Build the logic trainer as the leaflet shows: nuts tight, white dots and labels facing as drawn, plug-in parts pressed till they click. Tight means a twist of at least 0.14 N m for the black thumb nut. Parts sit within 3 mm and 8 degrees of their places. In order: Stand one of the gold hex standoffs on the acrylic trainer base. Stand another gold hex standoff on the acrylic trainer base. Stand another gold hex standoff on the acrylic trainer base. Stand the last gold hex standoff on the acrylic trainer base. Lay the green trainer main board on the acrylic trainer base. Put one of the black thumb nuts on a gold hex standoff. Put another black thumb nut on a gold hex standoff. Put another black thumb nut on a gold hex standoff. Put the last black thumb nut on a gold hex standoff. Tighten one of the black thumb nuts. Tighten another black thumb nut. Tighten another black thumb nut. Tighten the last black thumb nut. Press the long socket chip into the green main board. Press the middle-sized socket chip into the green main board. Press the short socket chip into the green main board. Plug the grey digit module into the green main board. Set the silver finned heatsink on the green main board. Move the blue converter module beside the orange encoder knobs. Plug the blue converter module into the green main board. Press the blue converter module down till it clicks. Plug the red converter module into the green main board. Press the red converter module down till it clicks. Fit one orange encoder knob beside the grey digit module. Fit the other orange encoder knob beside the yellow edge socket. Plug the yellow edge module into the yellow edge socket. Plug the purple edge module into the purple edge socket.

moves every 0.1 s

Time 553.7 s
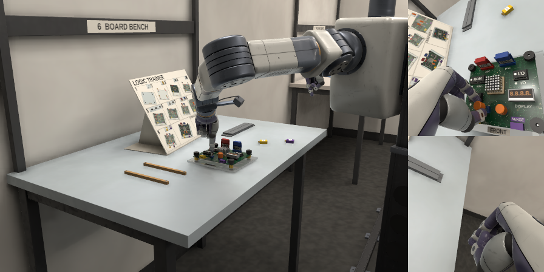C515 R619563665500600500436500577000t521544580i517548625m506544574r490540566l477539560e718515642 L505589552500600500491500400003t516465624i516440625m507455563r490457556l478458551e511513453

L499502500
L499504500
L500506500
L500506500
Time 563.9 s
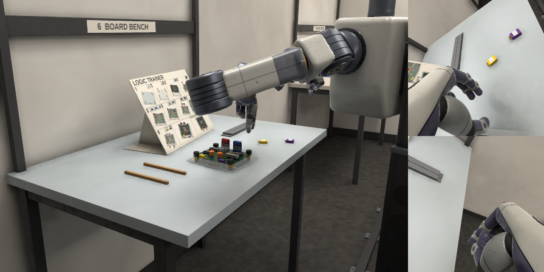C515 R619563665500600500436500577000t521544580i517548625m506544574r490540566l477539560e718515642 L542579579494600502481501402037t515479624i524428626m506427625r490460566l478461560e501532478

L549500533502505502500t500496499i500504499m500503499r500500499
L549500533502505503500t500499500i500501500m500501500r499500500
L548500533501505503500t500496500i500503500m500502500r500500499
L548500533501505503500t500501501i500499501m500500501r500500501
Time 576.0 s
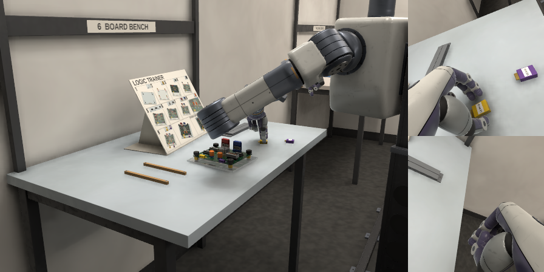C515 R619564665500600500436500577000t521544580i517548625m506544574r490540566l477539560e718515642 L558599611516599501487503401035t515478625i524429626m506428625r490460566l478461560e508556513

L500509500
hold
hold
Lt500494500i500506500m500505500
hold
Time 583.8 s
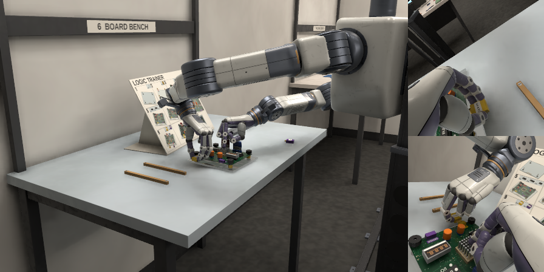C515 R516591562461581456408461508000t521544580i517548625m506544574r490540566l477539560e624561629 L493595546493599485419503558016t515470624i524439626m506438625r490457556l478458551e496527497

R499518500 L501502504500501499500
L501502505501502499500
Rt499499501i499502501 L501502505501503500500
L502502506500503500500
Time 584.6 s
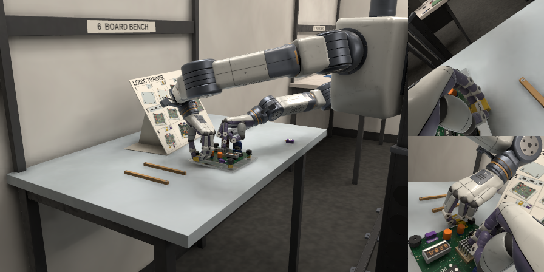C515 R516591562461581456408461508000t521544580i517548625m506544574r490540566l477539560e624561629 L494596548493599485422504562016t518469625i524438626m506439625r490457556l478458551e496527499

L503502507
L503502507
Lt498471489m500511495
Rt500500501 L502502506501501499500
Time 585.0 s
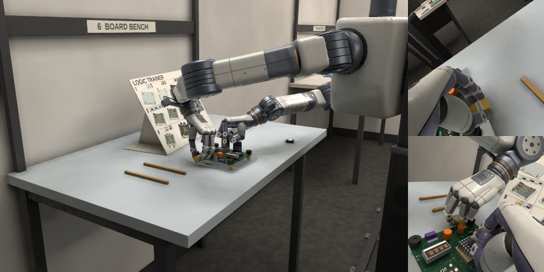C515 R516591562461581456408461508000t521544580i517548625m506544574r490540566l477539560e624561630 L494596549492599485422503563016t519469625i524438626m507439625r490457556l478458551e496527500

Lt496472489
hold
hold
L500502503500499499500
L498501500500498499500t497478492i497513495m499508496
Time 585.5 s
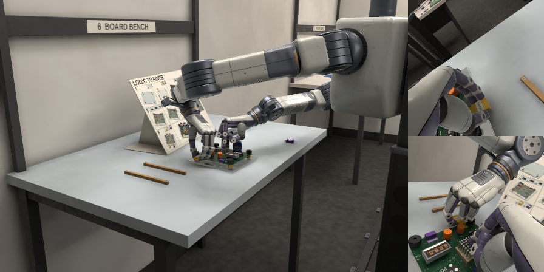C515 R516591562461581456408461508000t521544581i517548625m506544574r490540566l477539560e624561630 L494596549492599485422503563016t518469625i525438626m507439625r490457556l478458551e496527500

Ri499501500 L498501500t499492498i499505499m500503499
L498501501501499499500t501501500i500499500m500499500
Ri499502500 Lt501503500i500497500m500497500
Ri499503500 Lt501505500i500495500m500495500
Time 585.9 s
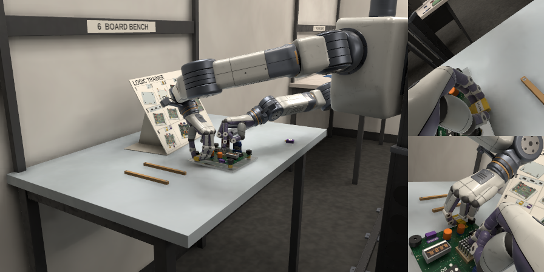C515 R516591562461581456408461508000t521544580i517548625m506544574r490540566l477539560e624561629 L494595549493599486421503561021t518472625i524436626m507436625r490457556l478458551e496527499

Lt498507499i500492499m500492499r500502503l501502502
Ri499504501 Lt498504500i500494500m500495500r500503504l500501503
Lt497501500i499498500r500501505l501502506
Ri499505501 Lr500501503l500501504
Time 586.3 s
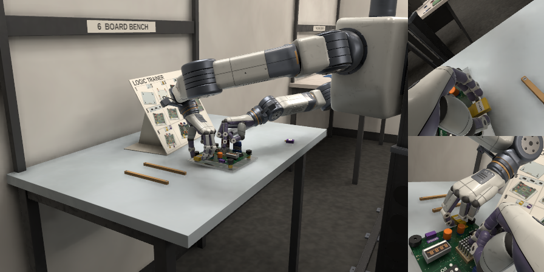C515 R516591562461581456408461508000t521545580i517548625m506544574r490540566l477539560e624561629 L494595549493599486421503561033t516477625i524429626m507430625r490459560l478460554e496527499

L498502500m499500500r500500502l500500502
Rt499499500i499506501 Lr500500502l500500502
Lr500500502
Lr500500502
Rt499499501i498507501 Lr500500502l500500501
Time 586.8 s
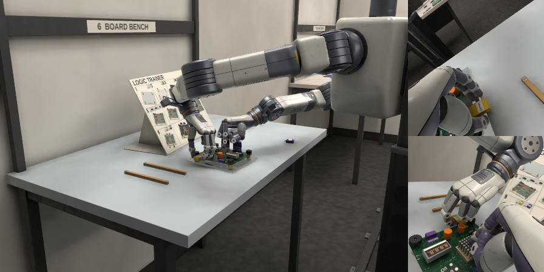C515 R516591562461581456408461508000t521545580i517549625m506544574r490540566l477539560e624561629 L494595549493599486421503561032t515476625i523430626m506430625r490459564l478460558e496527499

Lr500500502
Lr500500502l501500501
Rt499498501i498507502 L496503500
Ri498508502
Ri498507501 L496503500
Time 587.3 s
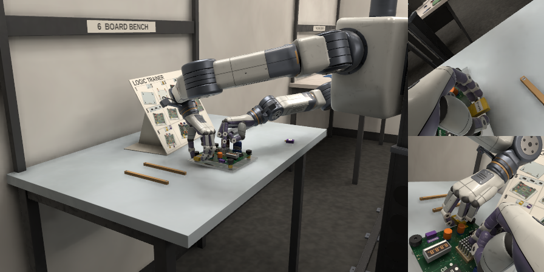C515 R516591562462581456408461508000t521544580i517550625m506544574r490540566l477539560e624560630 L494596549493599486421503561032t515476625i523430626m506430625r490459566l479460559e496527499

Ri499506501
Rt500498501
hold
R498517500
R498512500i498507501
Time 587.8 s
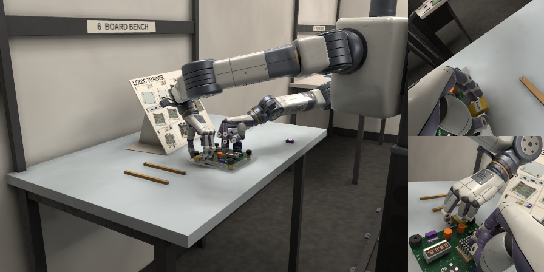C515 R516591562462581456408461508000t521544580i517549625m506544574r490540566l477539560e624560630 L494596548493599486421503561032t515476625i523430626m506430625r490459566l479460559e496528499

R499507500i498508501 L498500501t500501499i500499499m500499500
R499501500t500499501 L498491501500499500500
R501493502501502499500 L501479501500497500500t500501500i500499500e497484498
R510479511502504498500t500501500i498508501 L511469505500490500500e497479495
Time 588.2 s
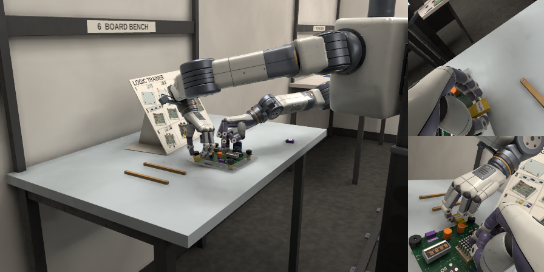C515 R516590562463582457408463509000t521543581i517551626m506544574r490540566l477539560e624560630 L493592549494599486420503560033t515477624i523429625m506429625r490459566l479460559e496525498

R522468521503507497500i500501500 L524467509501484499500e498483493
R533470532504508496500t500501499i500497499 L536473513501481499500
R539481537504509495500i501497499e531486528 L540483515501481499500
R541488540504509494500i500499500e535485527 L541491517501480499500
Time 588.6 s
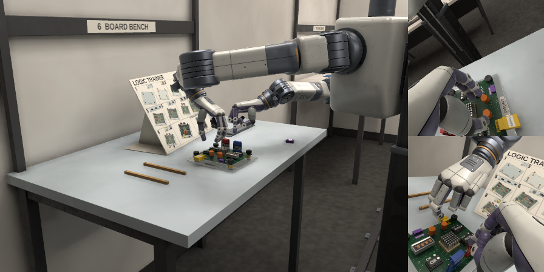C515 R528580574463586466407467517000t521544580i517547624m506544574r490540566l477539560e633555639 L506581554497599486408503539034t515477625i523429626m506429625r490459566l479460559e495520496

R542491540504510494500i500502501e537485524 L541495517502480499500
R542493540504510493500i500502501 L540498515502480499500
R543493540505510493500 L540499515502480499500
R543493541505511493500 L539501516502479499500
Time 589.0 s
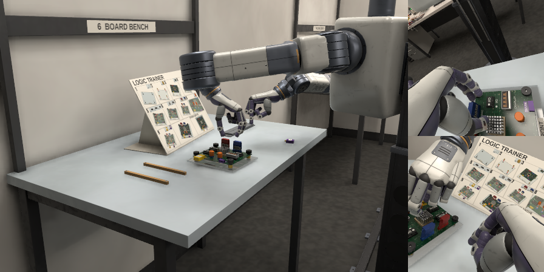C515 R545576591466591476408473529000t521544580i518548625m506544574r490540566l477539560e648549649 L523579560502599488401503512034t515477625i523429626m506429625r490459566l479460559e496521494

R542493540504511492500e539481516 L538501517502479499500
R542493541504511492500e538477514 L537501517502480500500
R542492541504511492500e540477512 L536501517502480500500
R543493541503511492500e542478508 L536501519502480500500
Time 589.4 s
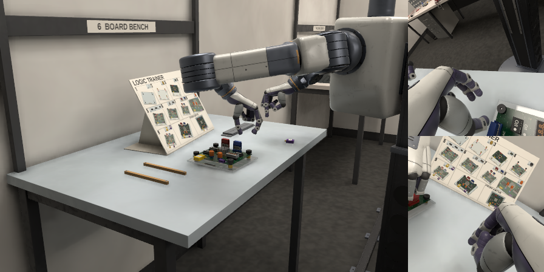C515 R562573608472595486411480542000t521544580i518548625m506544574r490540566l477539560e664541654 L538579567504599491401503484034t515477625i523429626m506429625r490459566l479460559e496522493

R542493541503511492500e542478505 L535501520502480500500
R542493542503511492500e542476502 L534501522503480500500
R541493541503511492500e542477500 L533501523503480500500
R542493541502511492500e542477496 L533501524502479501500
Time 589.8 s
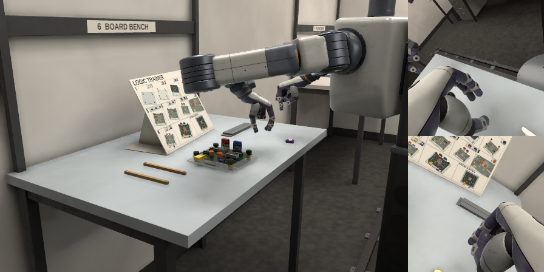C515 R579570625481598494417487554000t521544580i518548625m506544574r490540566l477539560e682532656 L552579576506600495410503457034t515477625i523429626m506429625r490459566l479460559e496523496

R541493541502511492500e543478494 L532501525502479501500
R541492541502511492500 L531500527502480501500
R541492541502510492500 L530501529502480501500
R542493541501510492500 L530501532502480501500
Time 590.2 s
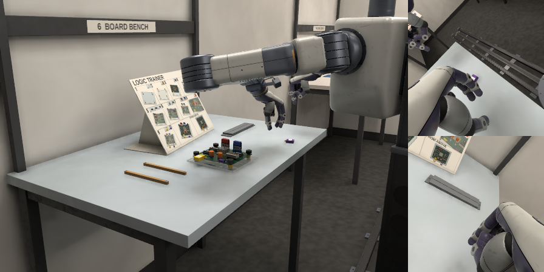C515 R597567642491600499425494566000t521544580i518548625m506544574r490540566l477539560e699524652 L564580587505600498425503434034t515477625i523429626m506429625r490459566l479460559e496524507

R541493541501510493500 L530502533502480501500
R540494540501509494500 L531504534501480501500
R537494538500508495500 L530508534501480502500
R531495531500505496500 L528515533502481502500
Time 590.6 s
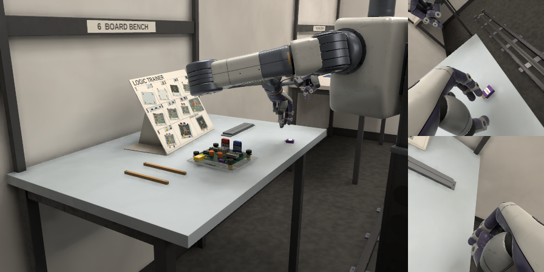C515 R613565658499600500434500575000t521544580i518548625m506544574r490540566l477539560e713518645 L576581601504600501446503416034t515477625i523429626m506429625r490459566l479460559e500530525

R524496523500503497500 L525523530502482502500
R513497512 L516528519501486501500
R504499504500501499500 L507527508501490501500
L500518501
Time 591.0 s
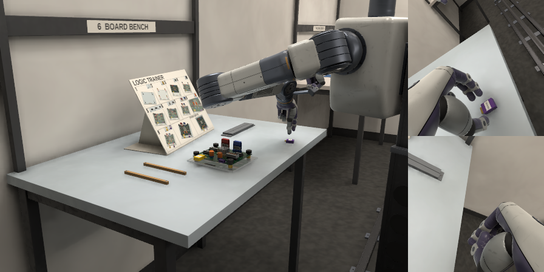C515 R620563665502600500436501577000t521544580i518548625m506544574r490540566l477539560e718515642 L584591610502600503464503407034t515477625i523429626m506429625r490459566l479460559e507541535

L499508500
R500500500
hold
hold
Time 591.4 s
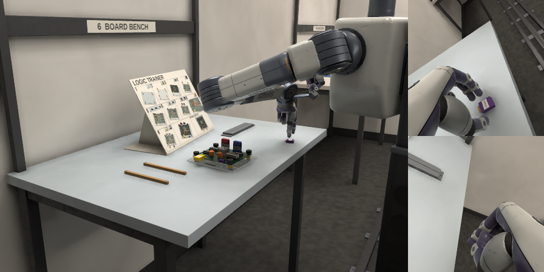C515 R619563665502600500437502577000t521544580i518548625m506544574r490540566l477539560e718516642 L584592610502600503465504406034t515477625i523429626m506429625r490459566l479460559e507543535

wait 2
L501499499
hold
L501499500
hold
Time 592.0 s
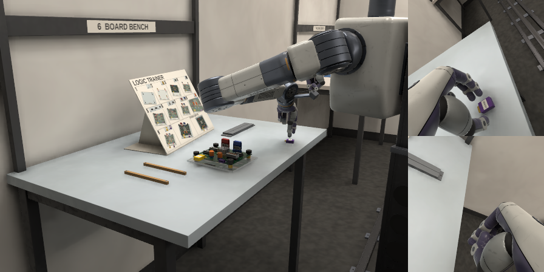C515 R619563665502600500437502577000t521544580i518548625m506544574r490540566l477539560e718516642 L584592610502600503465504406034t515477625i523429626m506429625r490459566l479460559e507543535

hold
L502505504500499500500
L504509508500498500500
L504513508
L502514506500499500500
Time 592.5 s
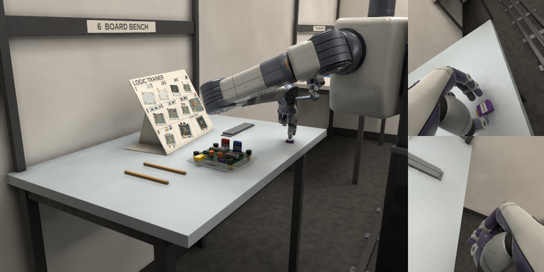C515 R619563665502600500437502577000t521544580i518548625m506544574r490540566l477539560e718516642 L585595612502600503467503406034t515477625i523429626m506429625r490459566l479460559e509545537

L501515503
L501515500
L500509500
L500503500
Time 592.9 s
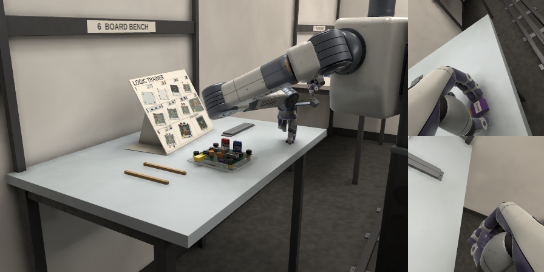C515 R619563665502600500437502577000t521544580i518548625m506544574r490540566l477539560e718516643 L585600613502600503467503406034t515477624i523429626m506429625r490459566l479460559e511548536

hold
hold
Lt500495500i500505500m500505500
hold
Lt500494500i500506500m500505500
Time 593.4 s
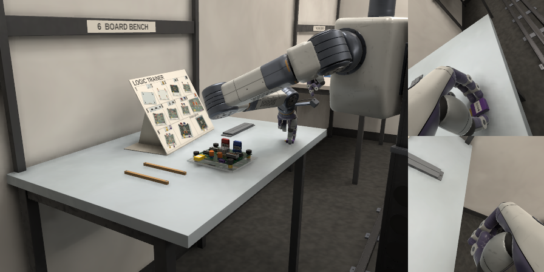C515 R619563665502600500437502577000t521544580i518548625m506544574r490540566l477539560e718516642 L585600612502600503467503406027t515475625i523433626m506433625r490459566l479460559e511548536

L500502500t500494500i500506500m500505500
Lt500494500i500506500m500505500
Lt500494500i500506500m500505500
Lt500498499m500505500
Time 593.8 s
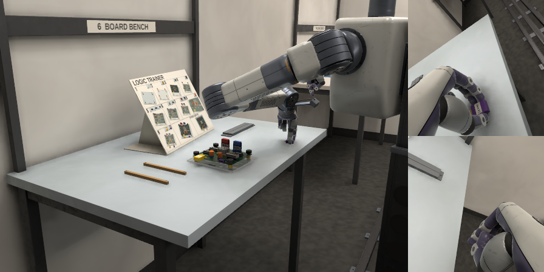C515 R619563665502600500437501577000t521544580i518548625m506544574r490540566l477539560e718516642 L585600612502600503467503406020t515473625i524439626m506438626r490459566l479460559e511548536

Lt500491498i500504499m500502499
Lt501480494i499508497m500507497r500500497l500500498
Lt503470489i498512495m500510494
Lt503469488i497513494m499512494r500500497l500500497
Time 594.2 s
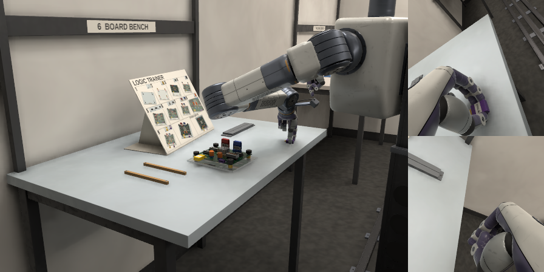C515 R619563665502600500437502577000t521544580i518548625m506544574r490540566l477539560e718516642 L585600612502600503467503406017t515471624i524440626m507439625r490460563l479460557e511548536

Lt503469488i497515494m499513494r500500497
Lt503470489r500500497l501499498
Lr500500497l501499498
Lr500500497l500499498
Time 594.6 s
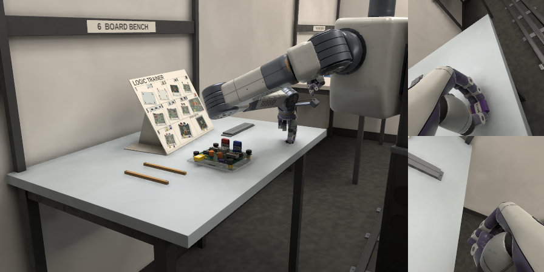C515 R619563665502600500437502577000t521544580i518548625m506544574r490540566l477539560e718516642 L585600612502600503467503406017t515470624i524440625m506439625r490459560l479459555e511548536

R499500499 L500500500
R493502492500499500500 L500491500500501500500r500499497l500500498
R485503484500498501500 L499478500500503500500
R475505472500494502500e481505513 L496463497500509500500l500499498e487469503
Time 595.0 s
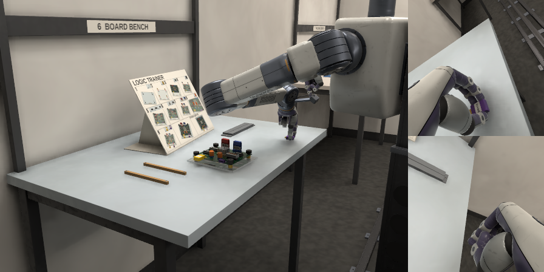C515 R616564660501600500435501576000t521544580i518548625m506544574r490540566l477539560e716517644 L585595612502600503465503407016t515470624i524439625m506438625r490459557l479459552e510546537

R468506464500491503500 L491455492500514500500
R464506458501488503500 L482457482500518500500m499514494r499499499l500499499
R463506457500487504500 L473466473500520500500
R463506457500485504500 L468478468500520500500
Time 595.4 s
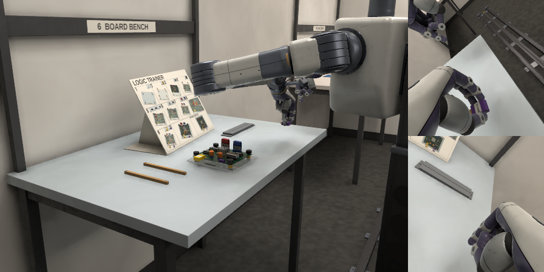C515 R601567644497600500423497564000t521544580i518548625m506544574r490540566l477539560e704521650 L577579604501600503442503418016t515470624i524439625m506439625r490458556l478458551e501530530

R463506457499485504500 L466488466499520499500
R463507458499485505500e462514512 L466496466499520499500
R463507458498484505500 L466498467499520500500
R463507458498483505500 L467500467499520500500
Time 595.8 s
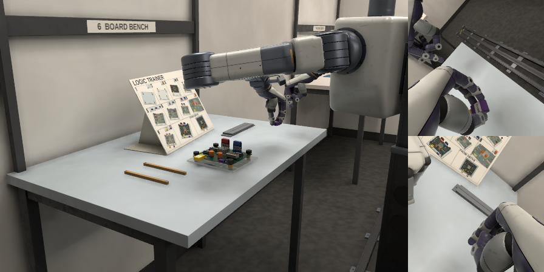C515 R586569626491600497411493545000t521544580i518548625m506544574r490540566l477539560e688527655 L564577590502600502422503437016t515470624i524439625m506439625r490458556l478458551e496523512

R463507458498483505500 L467501467499520500500
R463507458498484505500 L468501467500520499500
R463506458498484505500e456514501 L468501468500521499500
R463506458498483504500e457512500 L468500468499521500500
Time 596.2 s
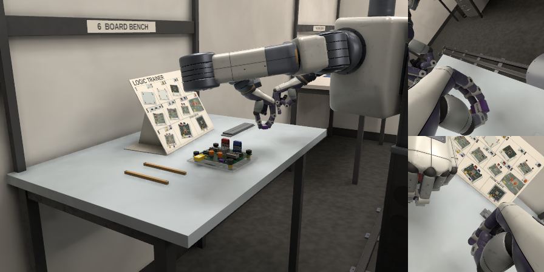C515 R571572608486599492404488524000t521544580i518548625m506544574r490540566l477539560e671534656 L551577577503600502408504462016t515470624i524439625m506439625r490458556l478458551e495522496

R463506458497483504500e457512497 L468500468499520500500
R463507458496483504500e457513493 L468501468499520500500
R463507459497483505500e458511491 L468501468499520500500
R462507458497483504500 L468501468499521500500
